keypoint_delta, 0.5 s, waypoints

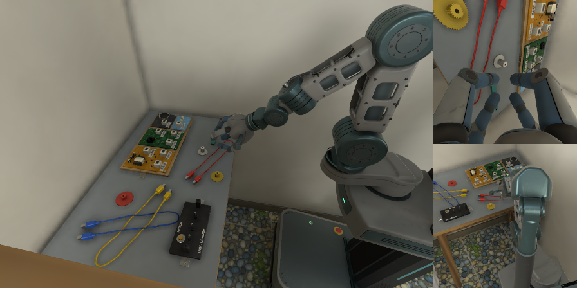R 27 499 591, -62 70 35, -25 -60 76, 33, tips 0 -26 158, 26 0 158, 0 26 157, -26 0 157. Base. Camera 596, 2 67 74, 100 -3 0

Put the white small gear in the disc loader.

R399494541617543432592586452t500500500i500500500m500500500r500500500
